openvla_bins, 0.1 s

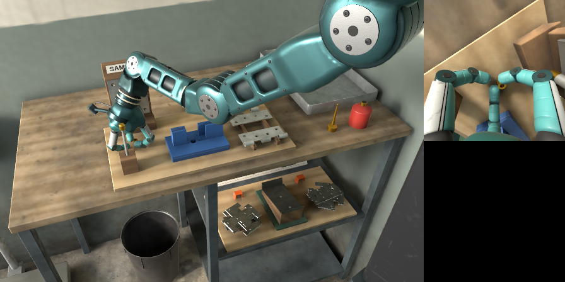R -223 12 1053, -3 67 75, 67 -54 51, 16, tips 0 -16 137, 14 8 136, -14 8 137. Base. Camera 698, -2 -77 -64

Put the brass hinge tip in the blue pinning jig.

128 128 128 130 128 128 41 128 126 128 130 129 128 126 130 128 128 128 128
